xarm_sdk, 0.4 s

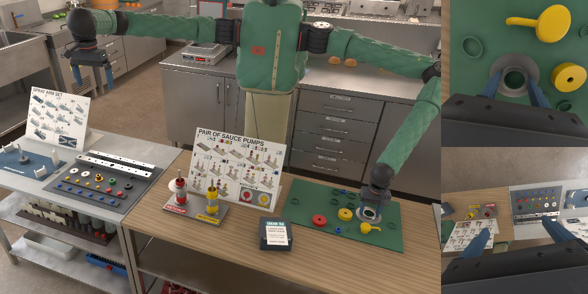R 863 -516 585, 0 0 -100, 0 -100 0, 110. L 657 541 24, 0 0 -100, 0 -100 0, 55. Base. Camera 1820 171 1044, -81 -20 -55, -24 97 0
right.set_servo_cartesian([862.7, -515.7, 584.6, 179.9, 0.1, 0.0])
right.set_gripper_position(850)
left.set_servo_cartesian([657.1, 541.2, 23.9, -179.7, 0.1, 0.3])
left.set_gripper_position(423)
base.move(0.0, 0.0, 0.0)

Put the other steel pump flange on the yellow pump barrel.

right.set_servo_cartesian([862.9, -515.6, 584.6, 179.9, 0.1, 0.0])
left.set_servo_cartesian([661.1, 526.4, 46.9, -179.8, 0.1, 0.3])
left.set_gripper_position(349)
